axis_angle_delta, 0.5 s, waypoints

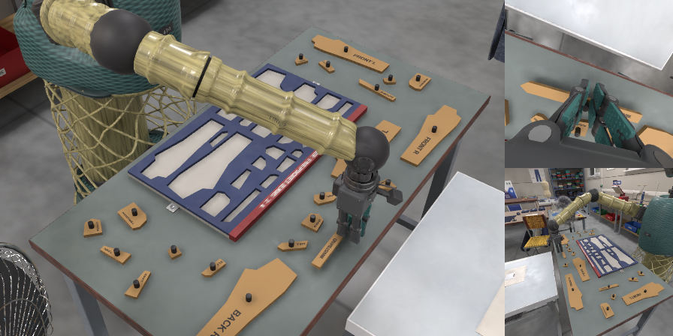R 940 -284 29, 0 0 -100, 0 -100 0, 11. Base. Camera 1214 -1047 996, -40 58 -71, 83 56 -1

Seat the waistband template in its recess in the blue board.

position: -1.9 2.4 3.8; rotation: -0.01 0.01 1.00 14.5; gripper: 0.0
base: 0.0 0.0 0.0
